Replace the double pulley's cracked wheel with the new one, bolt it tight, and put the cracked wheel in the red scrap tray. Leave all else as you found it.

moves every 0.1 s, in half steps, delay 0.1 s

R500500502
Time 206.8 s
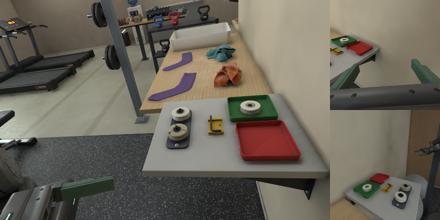C531 R473559288592524532538478410110e383472318

R501498510496496500500
R501496524490492497500
R504490553481482492500
R509484583469468487500
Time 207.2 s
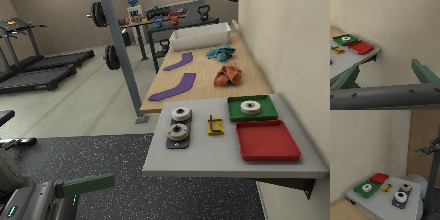C531 R473558294590524537543470415110e382472320

R511480606462460484500
R511480616456456483500
R509482618454454483500
R509484618456452483500
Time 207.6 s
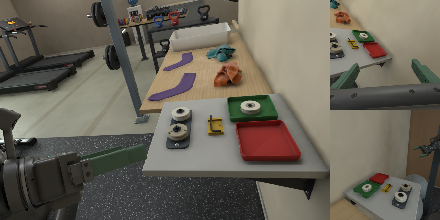C531 R476554317578529555560441445110e378471328

R509486618456452483500
R509486618454454481500
R509488616454454481500
R510490614454454483500
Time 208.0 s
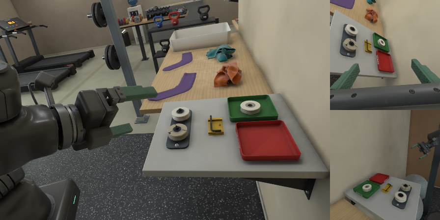C531 R479552345559543569561421497110e372471331

R510494614456454483500
R510494614456452481500
R508496608456454483500
R509496600458458483500
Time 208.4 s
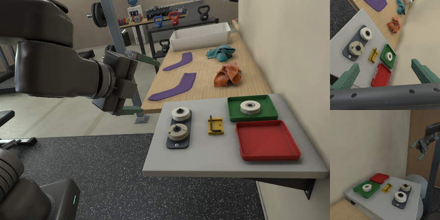C531 R481551366543558569546420538110e373471331

R507496579467468486500
R505498551479478492500
R501500524490488495500
hold
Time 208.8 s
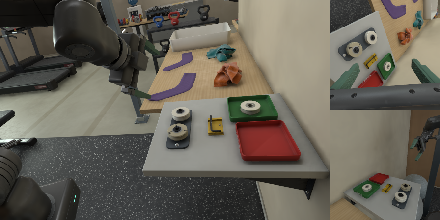C531 R482550379535567565532426559110e376471332

R498498500500500500500
hold
hold
R500502500500500500460
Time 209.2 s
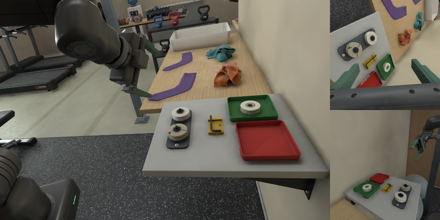C531 R482550379535567565532426559110e376471332

R506512505492492497460
R513524509483480492460
R524540517469464485500
R534554522458454479460
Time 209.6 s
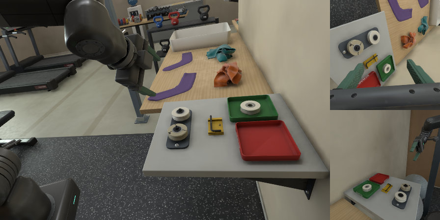C531 R485555381530573561518433572070e383472334

R538562524452448477460
R540564522450446476460
R540566522452446475469
R540566522452446475500
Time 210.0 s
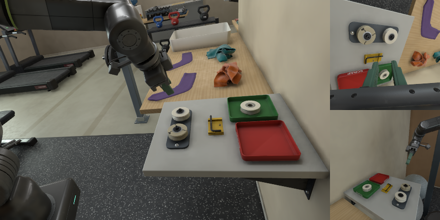C531 R493569386523587543475463590014e399475342

R540566520450446476500
R542566521450446476500
R544570521452446475500
R544570521452446475500
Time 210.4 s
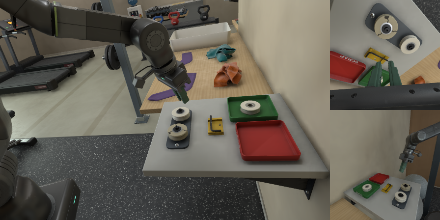C531 R503584391527594519437502578014e412481354

R544570521452448475500
R544570521452448475500
R544570521452448477500
R542566521456450477500
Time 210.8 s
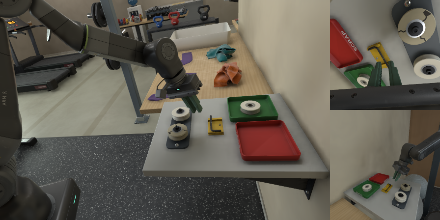C531 R513600396540592498416537540014e423490367

R531550515468462482500
R517530510479476488500
R508512501491490493500
hold
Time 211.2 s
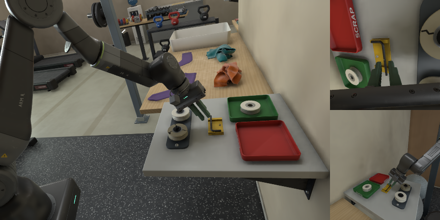C531 R518607399549587491415550515014e428496373

R500498496
hold
hold
R500502496
R504508496500498500500
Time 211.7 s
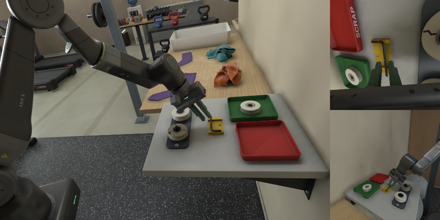C531 R518608398549587491415550515014e428496373

R509516495
R513520495
R513522495
R510522497
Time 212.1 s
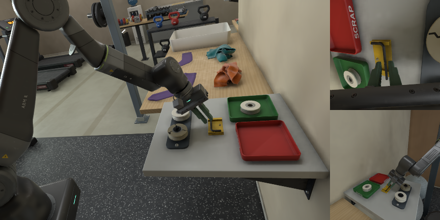C531 R521612397549587491414550514014e432499374

R508514497
R504508496
hold
hold
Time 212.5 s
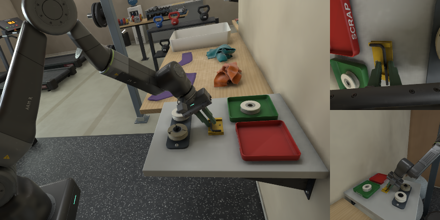C531 R522614397549587492415550514013e433500374

R500502498500500500487
hold
hold
hold
hold
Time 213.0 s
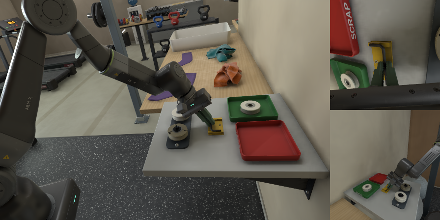C531 R522614397549587492415550514005e433501374

R498500498
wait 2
R498492498
R496484498502502500500
R494470499508506505500
R488462501517512510500
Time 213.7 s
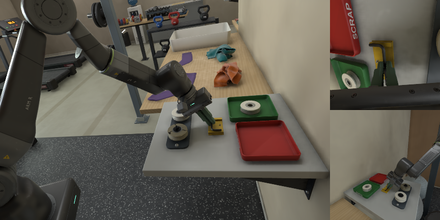C531 R522613397549587492414549516005e432499373

R482456502532522518500
R474454501543532527500
R472454501551536532500
R472456499555538534500
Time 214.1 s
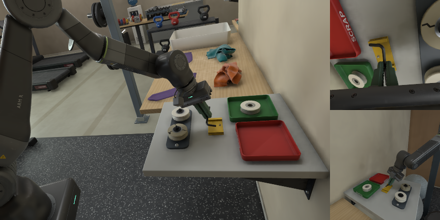C531 R518603398535593507414529542005e428493366

R472458495555540534500
R473462491555540534500
R471468487557540534500
R472472483557540534500
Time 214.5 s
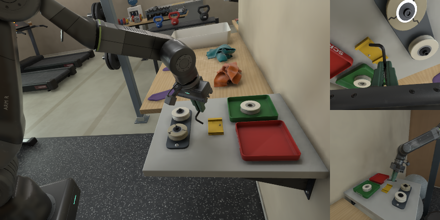C531 R512595397518589542432480571005e426488355

R472478479555538534500
R470484477555538534500
R469490474557540534500
R469494472555540532500
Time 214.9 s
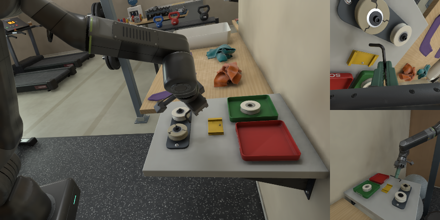C531 R506591392515570570463438569005e427487344

R471502475549534530500
R474508479540528524500
R483510486525518515500
R490508495511508507500
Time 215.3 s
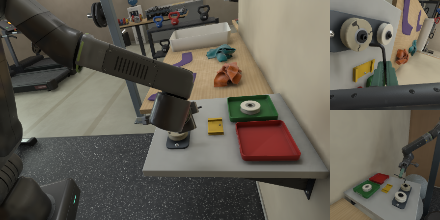C531 R501592388520551584488417554005e431488337

R496506500
hold
hold
hold
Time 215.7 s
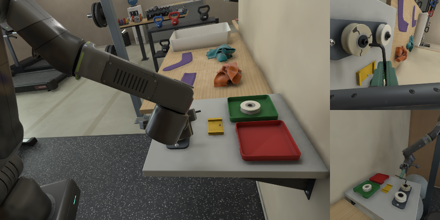C531 R501593388521549585490415552005e432488337

hold
hold
R496496500
hold
R496498500
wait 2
R498506500
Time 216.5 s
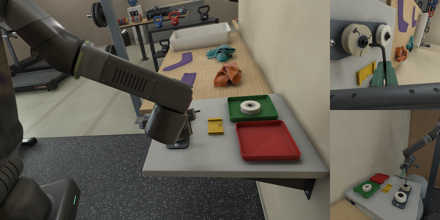C531 R500593388521549585490415552005e431488337

R498512500
R498512500
R498508500
R498506504500498498500
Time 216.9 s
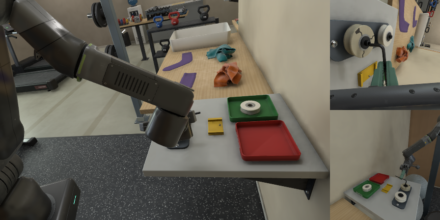C531 R500595388521549585490415552005e433489337

R497502506500496500500
R498504504501496508500
R500508500500498514500
R502508496502506516500
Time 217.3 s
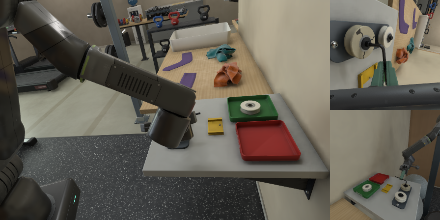C531 R500596389516549585494414551005e435491337

R503508494502512516500
R501506492502516514500
R501504494501514512500
R500504496501506508500
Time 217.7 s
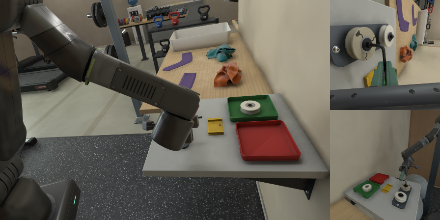C531 R501598387519549585507413549005e435491337

R500502500500496504500
R500502502500492502500
R500500502500492500500
R498500502
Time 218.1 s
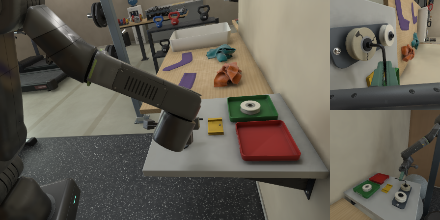C531 R501599388515550585509413549005e437492337

hold
hold
R498500500500500500513
hold
hold
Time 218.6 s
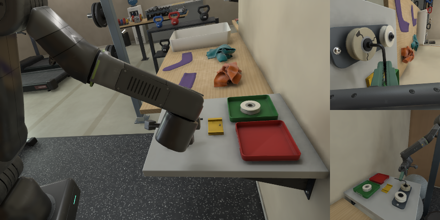C531 R501599388515550586508413549005e437493337

hold
hold
hold
R498496496
R497492490
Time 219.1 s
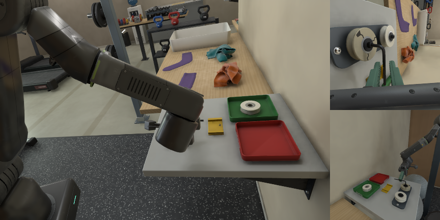C531 R501599388515550586508413549018e437493337

R496486481498500500500
R495482473
R495482471488500503482
R500488478469500505500
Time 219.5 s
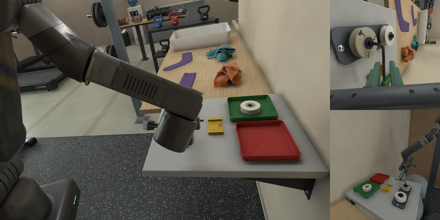C531 R501596383515551585509414551018e434490335

R505492490453498507500
R508496497441500510500
R512498497432500511500
R514496498430500511500
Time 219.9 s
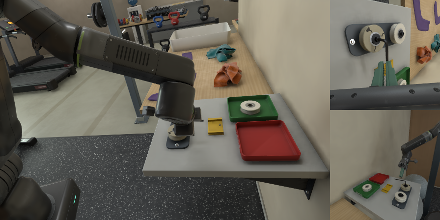C531 R502595381510579561513438578000e426486344

R515496496430502511500
R515498494432502511500
R513504495441500508500
R508516497457500505500
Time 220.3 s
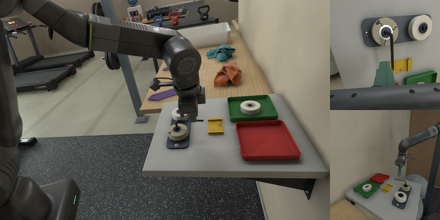C531 R506594379502599516517484597000e427489355

R502524498475500503500
R502530502490500501500
R503524508
R504514517
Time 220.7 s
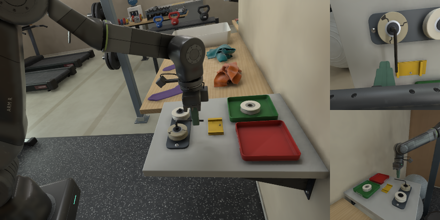C531 R507600380500600500517500599000e431493360

R508502523500500500500
R505500525
R504500523
R506500523
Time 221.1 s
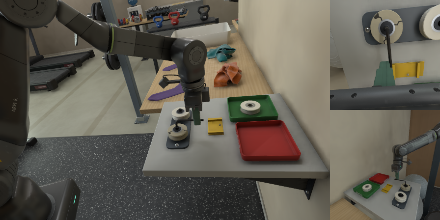C531 R508601384499600499517501599000e432494363

R506500519
hold
hold
hold
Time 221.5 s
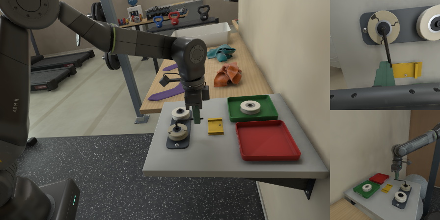C531 R508601385499600499516501599000e432495363

R504500519
R503502526
R502502536
R499502546
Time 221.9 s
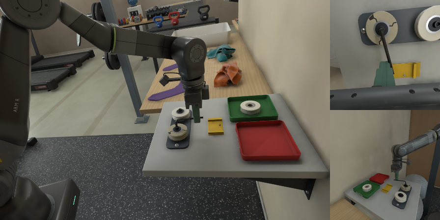C531 R508600387499600499516501599000e432495365

R488502555
R472500553
R449496547
R431496539
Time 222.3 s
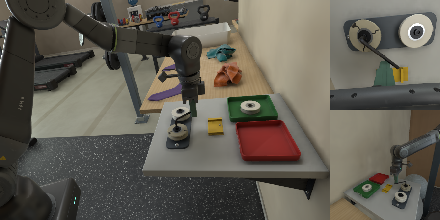C531 R503601399500600500516500599000e429495369

R421498522
R420498499
R425498472
R435498449500496500500
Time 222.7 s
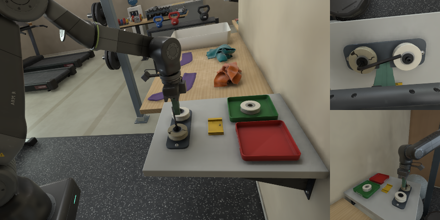C531 R486601400500600500517500599000e419488367

R456498427500488500500
R479498415500478500500
R515498415500472502500
R548498429500468502500
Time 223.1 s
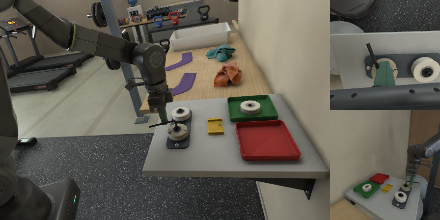C531 R481601386500600500505500600000e415483359

R574498464500466500500
R582498501500464500500
R568498542498464500500
R541498571498464498500
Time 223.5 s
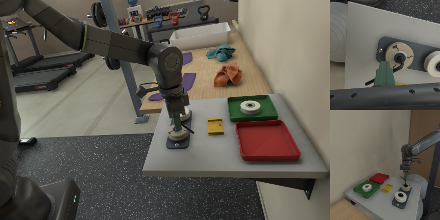C531 R498601383499600500476500597000e425489360

R499498582500464498500
R462498574500466498500
R431498545500466500500
R415498509502466500500
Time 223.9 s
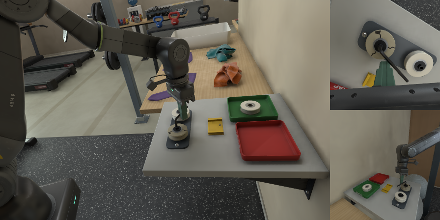C531 R492601398500600499452501588000e422490367

R423498465502466500500
R445498434500466500500
R487498418500464500500
R523498420500464500500
